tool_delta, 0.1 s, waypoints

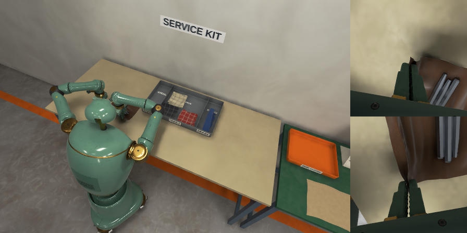R -320 1216 941, 2 100 0, 42 -1 91, 5. L -492 1215 1026, -7 99 -13, 42 15 90, 2. Base. Camera 1287, 5 78 62, 100 -7 0

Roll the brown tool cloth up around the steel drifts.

R501482533497500500501 L499487538504500500498 B500501500
